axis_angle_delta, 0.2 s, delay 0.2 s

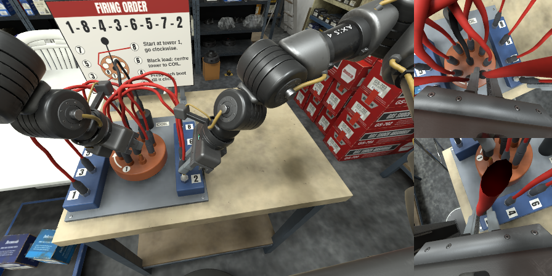R 399 -7 124, 10 54 -83, 98 -20 -2, 17. L 465 112 155, 42 -28 -86, -56 -83 -1, 17. Base. Head -10 48. Camera 129 -13 513, 66 -12 -74, -18 -98 0

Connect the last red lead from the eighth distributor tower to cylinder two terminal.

right position: -0.1 0.0 -0.3; rotation: 0.63 -0.78 -0.05 0.1; gripper: 0.0
left position: 0.0 0.0 -0.3; rotation: 0.10 0.00 0.99 0.5; gripper: 0.0
